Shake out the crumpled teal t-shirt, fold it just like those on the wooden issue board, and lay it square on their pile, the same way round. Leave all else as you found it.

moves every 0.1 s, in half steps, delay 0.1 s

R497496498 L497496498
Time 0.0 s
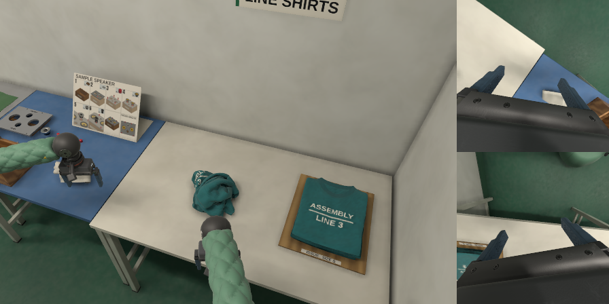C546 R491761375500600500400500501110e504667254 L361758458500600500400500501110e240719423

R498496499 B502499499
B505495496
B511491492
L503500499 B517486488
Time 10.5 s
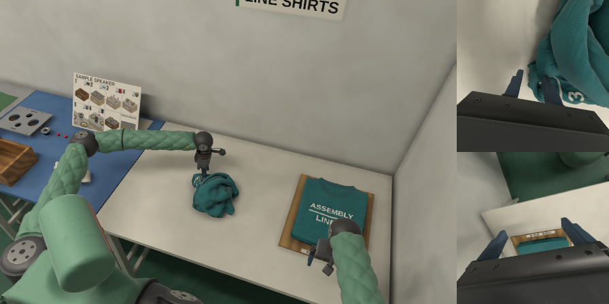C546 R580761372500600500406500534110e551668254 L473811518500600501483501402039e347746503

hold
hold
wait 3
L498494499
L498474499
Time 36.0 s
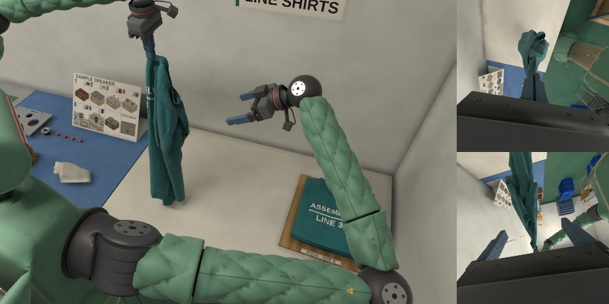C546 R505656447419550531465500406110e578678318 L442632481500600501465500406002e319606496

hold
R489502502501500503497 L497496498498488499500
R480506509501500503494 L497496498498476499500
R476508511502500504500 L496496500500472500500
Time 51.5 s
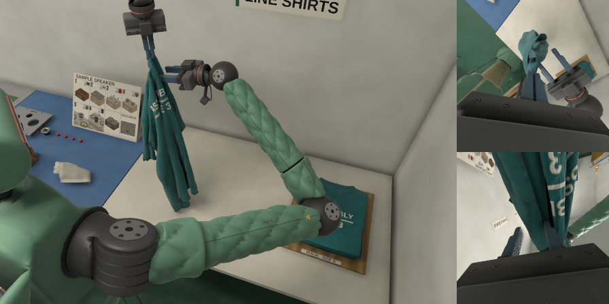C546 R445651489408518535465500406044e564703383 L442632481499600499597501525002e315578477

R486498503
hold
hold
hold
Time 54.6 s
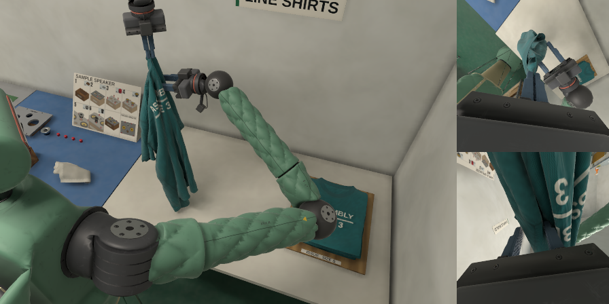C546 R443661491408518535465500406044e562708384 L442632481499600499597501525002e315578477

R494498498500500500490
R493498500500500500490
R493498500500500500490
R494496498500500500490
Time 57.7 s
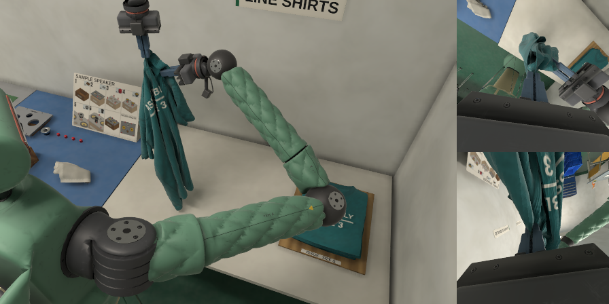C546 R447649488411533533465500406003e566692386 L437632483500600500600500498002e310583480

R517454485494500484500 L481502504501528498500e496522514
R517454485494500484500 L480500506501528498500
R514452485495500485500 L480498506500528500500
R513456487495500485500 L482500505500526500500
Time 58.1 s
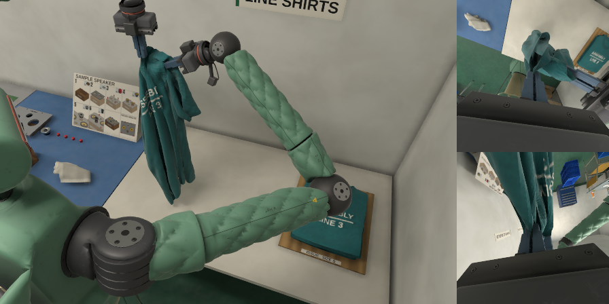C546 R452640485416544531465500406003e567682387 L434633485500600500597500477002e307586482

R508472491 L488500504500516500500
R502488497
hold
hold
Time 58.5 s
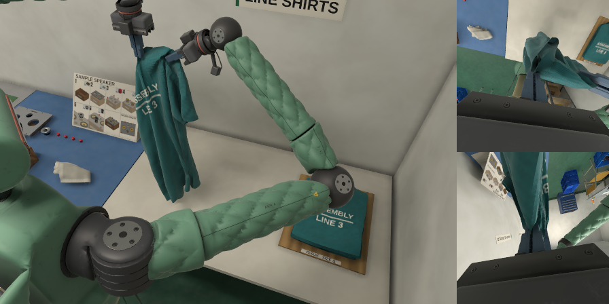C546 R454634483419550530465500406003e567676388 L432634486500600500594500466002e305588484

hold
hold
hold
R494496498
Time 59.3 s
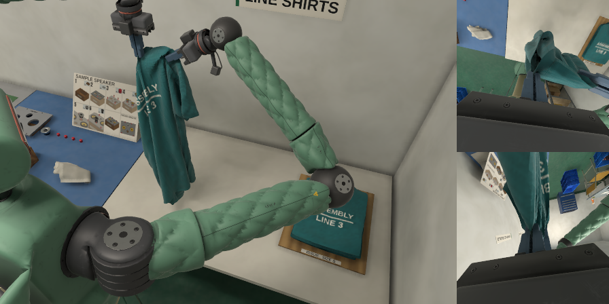C546 R454634484419550530465500406003e567676388 L432634486500600500594500466002e305588483

hold
hold
hold
hold
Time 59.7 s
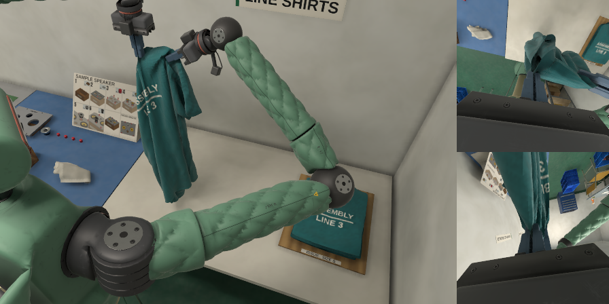C546 R454634484419550530465500406003e567676388 L432634486500600500594500466002e305588483

L497498498500502500515
L497496498500504500531
R498496499499500497500 L495496497500504500500
L495494497500504500523
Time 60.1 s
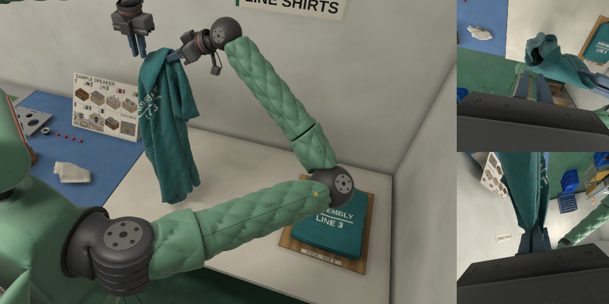C546 R454634484419550530465500406003e567676388 L432634486500600500593500464027e306588484

R498496496 L494494498501504498500
R498496496499500497500 L493492500501506498500
R503494495496500491500 L486492503504514498500
R506492494494500487500 L480490506505522496504
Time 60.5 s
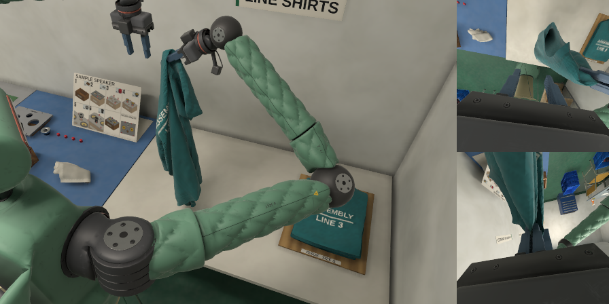C546 R455634483420552530465500406003e567675388 L432633486500600500592500461050e305589484

R509490489494500484500 L466488512506526494500
R513486487495500482500e497468508 L453486518509526494500
R517482485495500482500e501468503 L443486523509526494500
R521480482495500482500e500468504 L440484523509526494504e448530503
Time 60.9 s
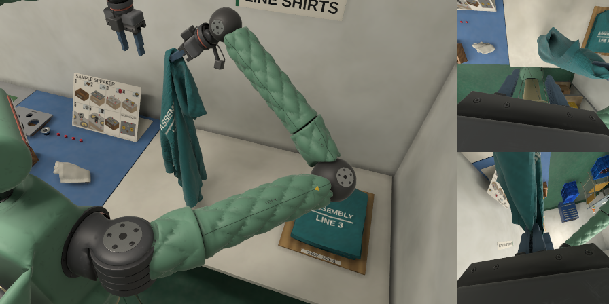C546 R458633482426561527465500406003e567669389 L426631489504600505584499446054e298592484

R522482483493500481500 L442486524509526494500e448530503
R521480485493500481500 L446484522509528494500e450528504
R519490486494500484500 L452494519508528495500e459536505
R516488486494500484500 L460494517506526494500e463534505
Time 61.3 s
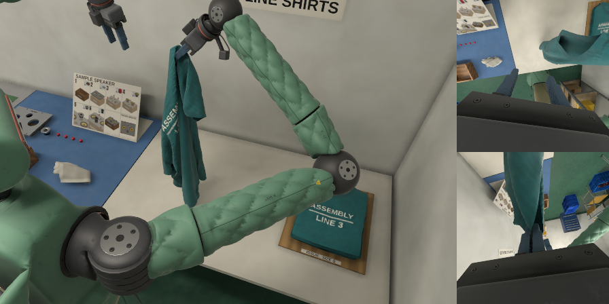C546 R462630479434571524465500406003e567662389 L414629494510599510572499431058e285597483

R514490490495500485500 L473500513508526488500e461540506
R508490491496500488500 L482506510508526479503
R505492492496500491500 L484516506510526478500
R505492492496500491500 L483524508508526477500
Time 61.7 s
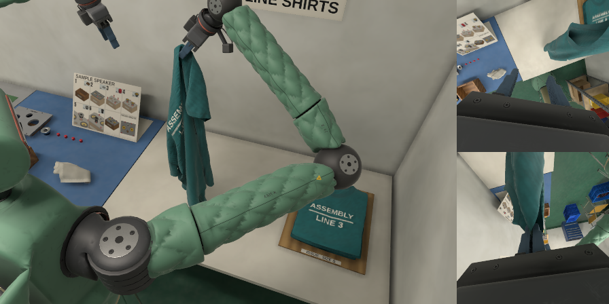C546 R466629477442578521465500406003e567657389 L409629497521597512557498418058e274605483

R505492492498500489500 L484534506508528477500
R505494492498500489500 L487542506508526477500
R505494492496500491500 L491550504508526477500
R505494492496500491500 L493554503508526477500e455570500
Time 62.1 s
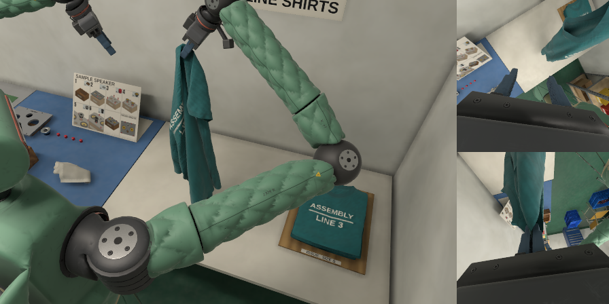C546 R468628476448583520465500406003e566654390 L406636499539591512540495408061e263618483

R507494493496500491500 L493556503508526477500
R507494493496500491500 L494558501508528477500
R507496493496500491500 L496558500508526477500
R506496494496500491500 L498558499508526477500
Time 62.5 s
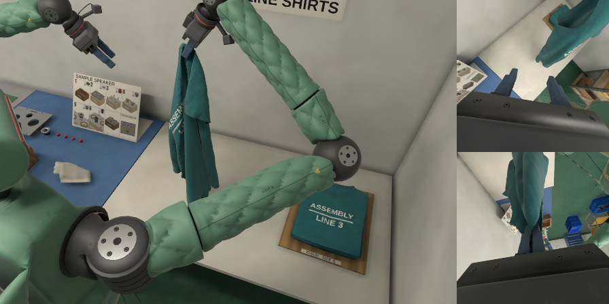C546 R469627475454587517465500406003e566651391 L405648500555583508521495402061e253632481

R506496494496500491500 L499558497508526477500
R504496493496500491500 L500554496508526477500e478560493
R504498493498500492500 L504552493505522477500e478554493
R504498493499500494500 L508550491500518478500
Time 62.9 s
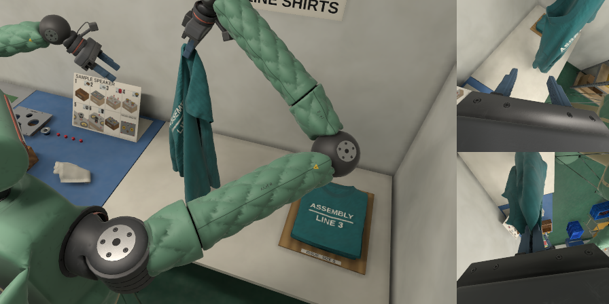C546 R470627474460590515465500406003e565649392 L405661501569572500501499400061e245646478

R506496494498500496500 L512550489496516481500
R505498496498500496500 L516554489496516481500
R505498496 L520556487496516481500
R505498496499500497500 L523554486496516481500
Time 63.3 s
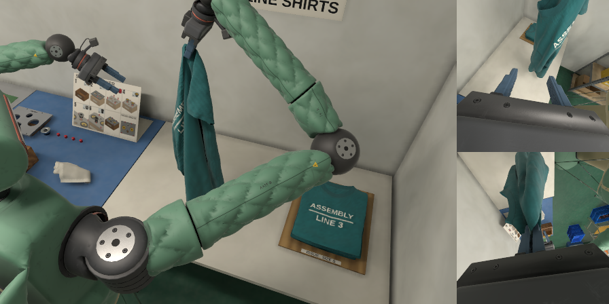C546 R471627474463592513465500406003e564647392 L407672499579561490489499401061e241656477

R503496495500500496500 L527556484497516479500
R503496495500500496500 L530558483497516479500e518560516
R502496494499500497500 L531558482496516481500e528562520
R503496495498500496500 L533558481496516481500e529564521
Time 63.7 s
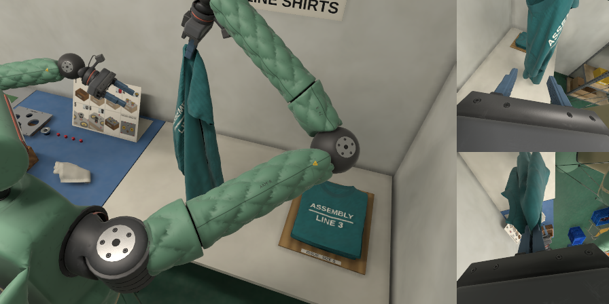C546 R471628474465593513465500406003e564646392 L412685497585549479477499403061e243667479

R503498495 L536560480496514481500e536578521
R502496497499500497500 L535558479497514482500e536580518
R500496496499500497500 L523536486499510487500e529556514
L509512494
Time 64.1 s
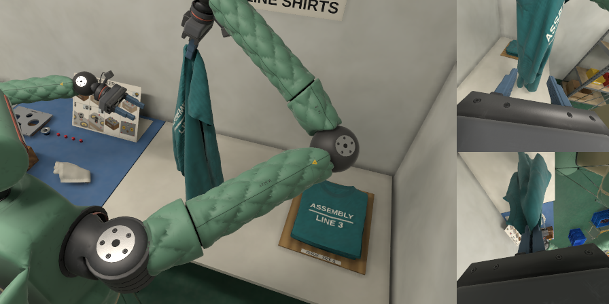C546 R472628474467594512465500406003e564646393 L419698493588536468466500406061e248681481

L500496496
hold
hold
hold
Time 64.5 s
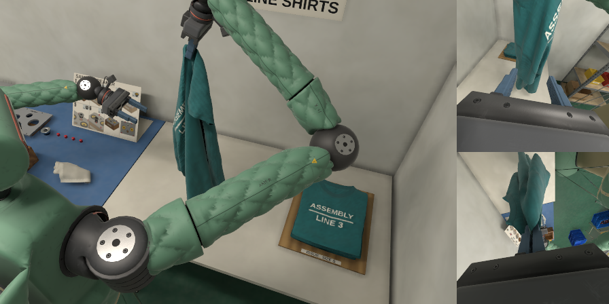C546 R472627474468594512465500406003e564645393 L420699493588534467465500407061e249683482

R504498498
R507498497 L504498498
R507498497 L505498496
hold
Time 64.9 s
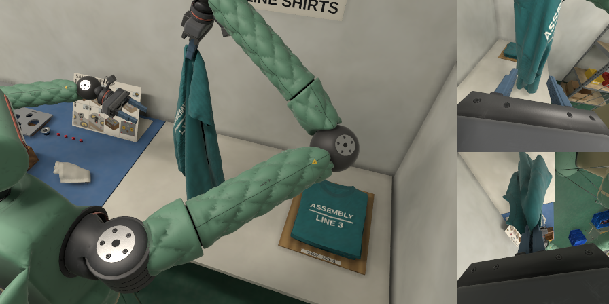C546 R472628474468594512465500406003e564645393 L420700493588534467465500406061e249683482

hold
R499496494
hold
hold
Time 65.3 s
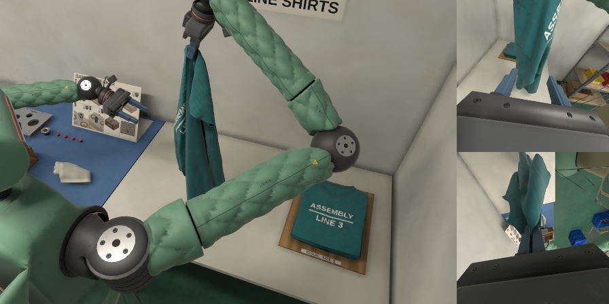C546 R473628474468594512465500406003e564646393 L421700493588534467465500406061e249683482

hold
hold
hold
hold
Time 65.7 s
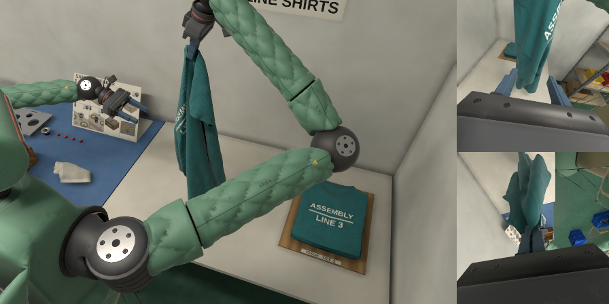C546 R473628474468594512465500406003e564646393 L421700493588534467465500406061e249683482

hold
hold
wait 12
R500498496501488498500e496504510 L502500497
R500498496503476495500e496492507 L505502496499500497500
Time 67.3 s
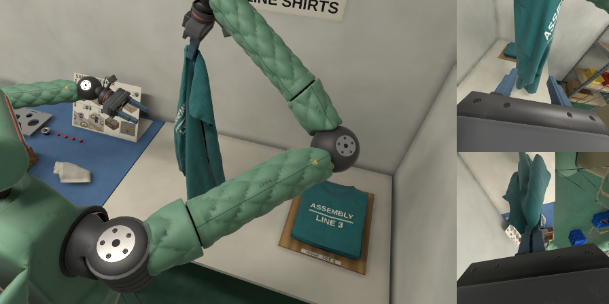C546 R473628473468594511466500406003e564646393 L421700493588534467465500406061e249683482

R500498496504472493500e496476500 L506502494
R500498496504472493500e495470497 L506502494499500497500
R502498494503470492500 L506500494499500497500
R502500494503470492500e495490508 L505502496499498497497
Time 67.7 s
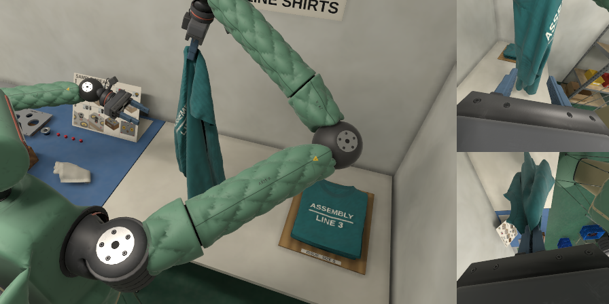C546 R473628473471595507486503401003e564641391 L422701492589532466464500407061e250685482

R500500496504470493500e494490510 L505502496499498497500
R500500496504472493500e495484504 L505502496499500497500
R500500496503472492500e493478503 L506504494
R502498494503472492500e492480505 L506504494499500497500
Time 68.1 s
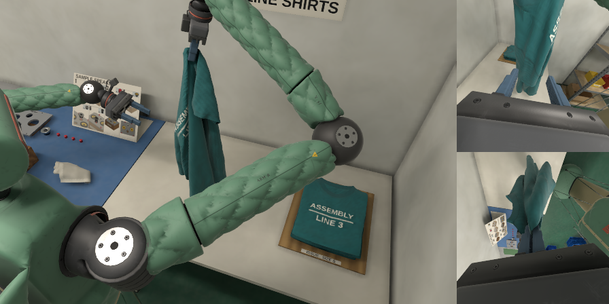C546 R473629473475597504507506400003e563637391 L423702492589530467465501406058e250686482

R502498494504470493500e492482505 L506502494
R500498496504470493500e493480503 L506502494499500497500
R502500497502470494500e493484507 L506502494499500497500
R500500496502472494500e491480506 L505504496
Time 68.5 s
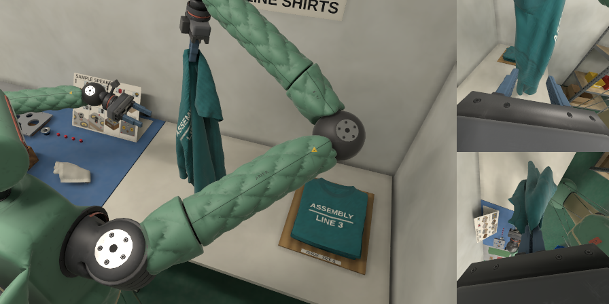C546 R473629473479598501528507404003e562632390 L424703491590528466465501406058e251688483

R502500497503472492500e492476502 L505504496499500497500
R502498497504472493500e491472499 L506502494498500496500
R500498496504470493500 L506502494
R502498494504470493500e491484506 L506502494
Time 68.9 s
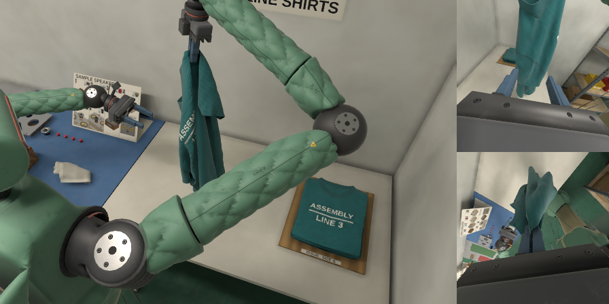C546 R474630473484599499547507412003e561626388 L426704491590526466465500406058e252691483

R502500497503472492500 L508502495499500497500
R502498497503472492500e492482505 L508502495
R502500497504470493500e490474501 L505502496499500497500
R502498497504470493500 L505502496499498497500
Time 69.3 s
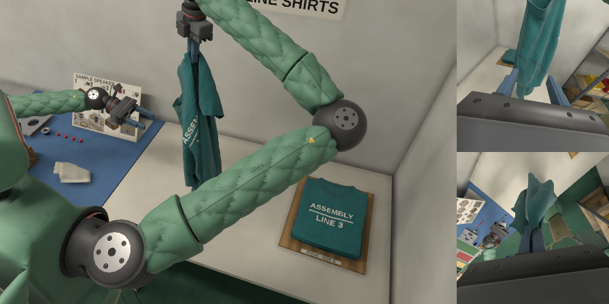C546 R474631473490599498565505424003e560623388 L427705491591525466465500406058e253692483

R502498494504470493500e491482504 L506502494499498497500
R500500496503472492500e490476501 L506502494499500497500
R502498497503472492500 L505502496
R502500497502472494500e494500513 L505504496499500497497
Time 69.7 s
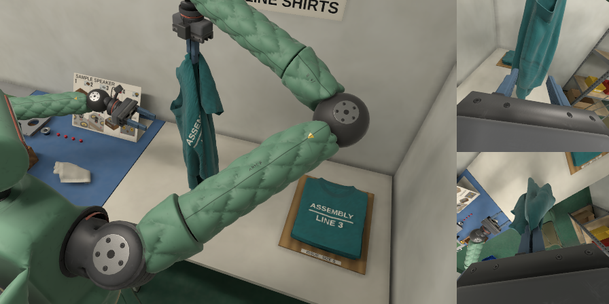C546 R474631472495600499580503440003e559617385 L428706490591523466465500406058e254694483

R503500499503472495500e493492507 L505504496
R503498499504472493500e491478499 L506504494499500497500
R500496496503482495500
hold
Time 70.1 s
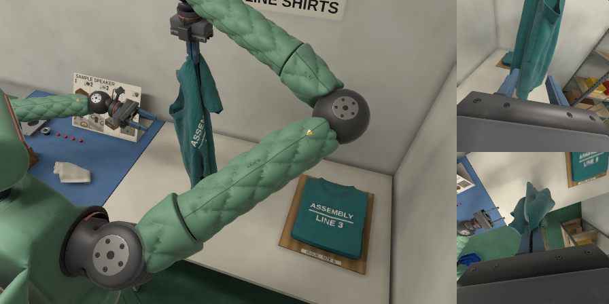C546 R475632473500600500590500457003e558614385 L429707490592521466465500406055e255696483

hold
hold
R501498498
hold
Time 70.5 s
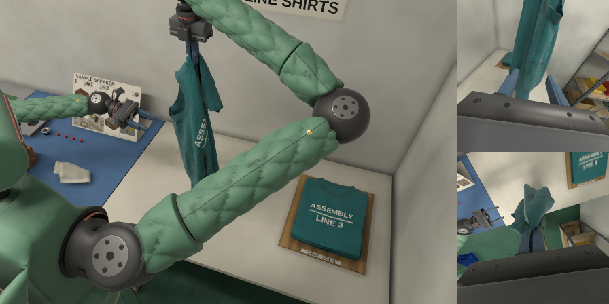C546 R475632472500600500590500457003e558613384 L429707490592521466465501406055e255697483

hold
hold
hold
hold
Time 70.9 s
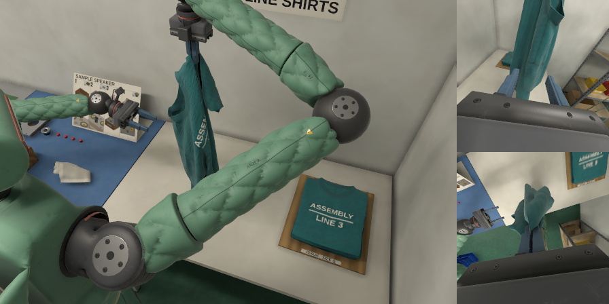C546 R475632473500600500590500457003e558613384 L429707490592521466465500406055e255697483

hold
R499496494
hold
R499496497500498500500
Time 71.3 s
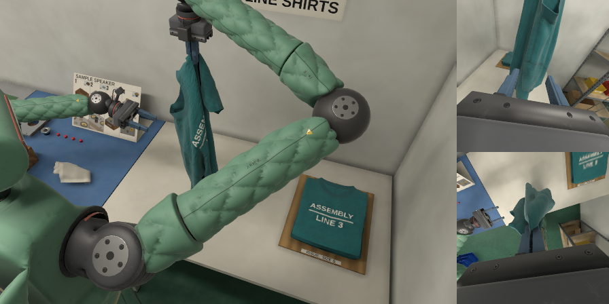C546 R475632472500600500590500457003e558613384 L429707490592521466465500406055e255697483

hold
hold
hold
hold
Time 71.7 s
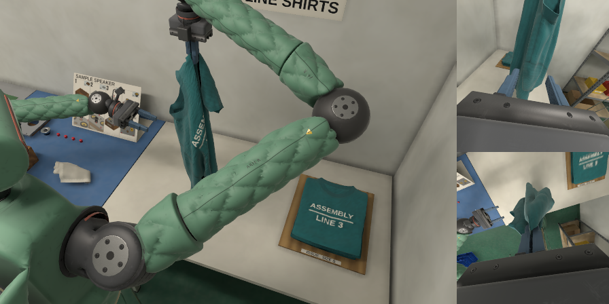C546 R475632473500600500591500458003e558613384 L429707490592521466465500406055e255697483

hold
hold
R500496496
hold
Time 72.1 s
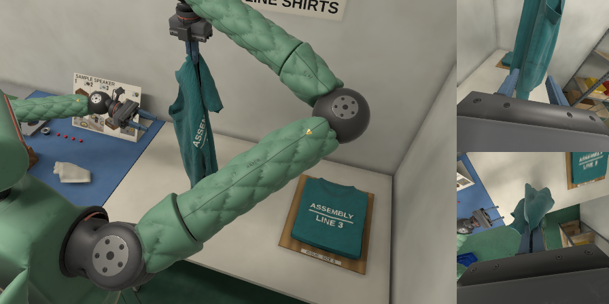C546 R475632473500600500591500458003e558613384 L429707490592521466465500406055e255697483

hold
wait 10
L521502490
L542506482498500499500
L554510478
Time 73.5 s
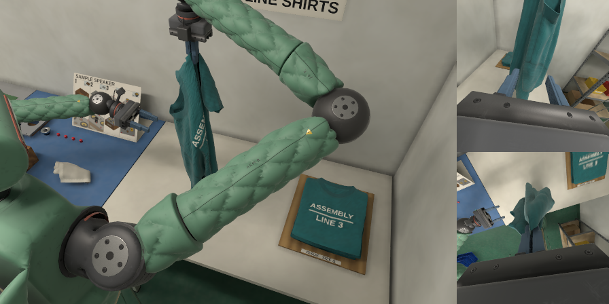C546 R474631472500600500591500458003e558613384 L432708489592520466465500406055e256697483

L553512480498500499497
L552510478499500497500
L550510477499500497500
L549508479e553514524
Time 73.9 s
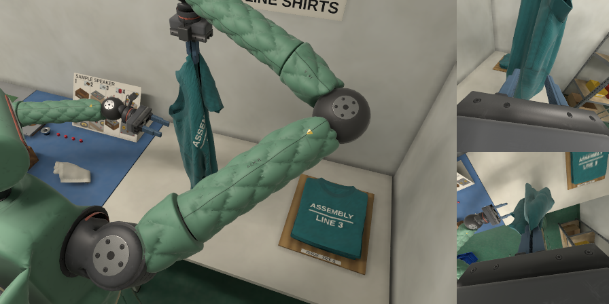C546 R475632473500600500591500458003e558613384 L443711485592519466465500406052e265700488

L546508480499500497500e550512522
L529504485e536512514
Le518512505
L499496497
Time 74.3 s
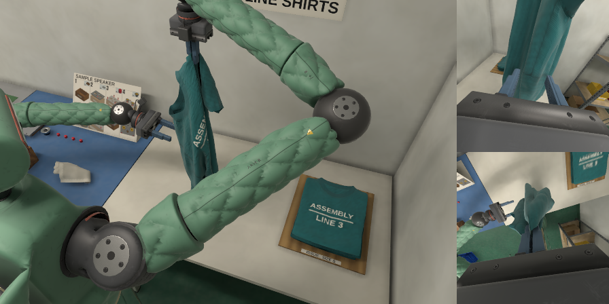C546 R475632472500600500591500458003e558613384 L450712482592517465465500406052e273701492

hold
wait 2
L498498499
hold
L497498498
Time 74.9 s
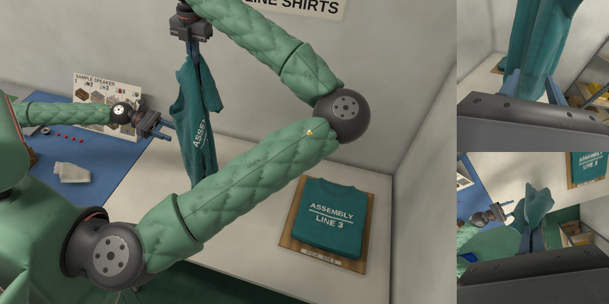C546 R475632472500600500591500458003e558613384 L450712482592517465465500406052e274701492

hold
hold
L499496497
L505496496
L514498493
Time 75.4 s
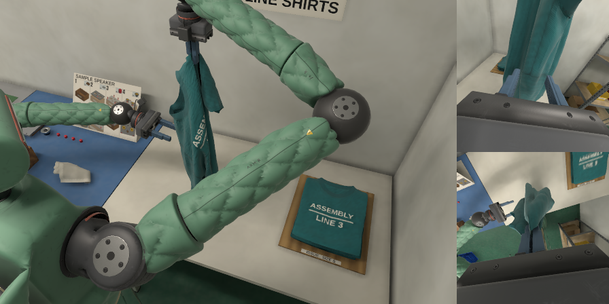C546 R475632472500600500591500458003e558613384 L450712482592517466465500406052e273701492

L524500489
L526500488
L525498487
L525498487
